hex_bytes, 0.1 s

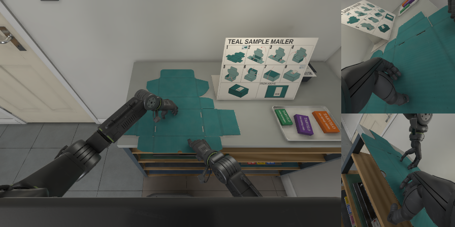R 101 653 223, -12 97 21, -49 -24 84, 24, tips 13 13 90, 14 63 90, 5 37 62, -9 33 55, -18 33 50. L -5 632 397, 1 100 1, -87 1 -48, 43, tips 10 -9 104, 18 -65 106, 3 -63 105, -10 -63 102, -23 -65 92. Base. Head 0 57. Camera 647, 0 84 54, 100 0 0

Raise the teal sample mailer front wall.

7DE84F7ED7DB814801B04800800800800800800800800800800800800800800800800800800800800800A7780B7ED7FC800800800800800800800800800800800800800800800800800
